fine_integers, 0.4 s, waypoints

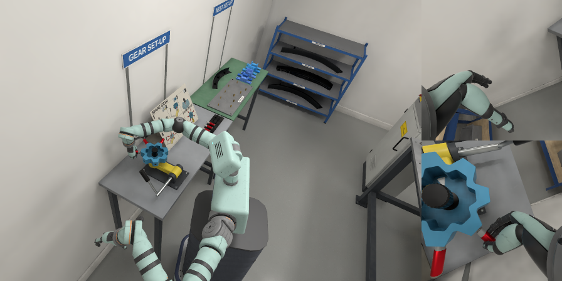R 588 -263 129, 1 -71 -70, -10 70 -71, 15, tips 10 29 104, 17 56 105, 3 56 106. L 478 333 245, 0 0 -100, -100 0 0, 81, tips 13 10 103, 18 -89 104, 3 -89 105. Base. Camera 198 738 1301, -2 -72 -69, -98 -12 15
58778,-26303,12917,1443,-28705,11985,1526,976,2855,10401,1733,5636,10465,292,5647,10569,47791,33336,24496,22206,-22180,-7,8060,1268,1029,10332,1783,-8900,10427,344,-8949,10526,0,0,0

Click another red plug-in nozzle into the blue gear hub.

59103,-26317,12915,1465,-28693,11978,2561,1076,2121,10409,1735,6231,10473,307,6219,10582,47733,33316,24525,22207,-22183,3,8060,1268,1029,10332,1783,-8900,10427,344,-8949,10526,12,-1,2
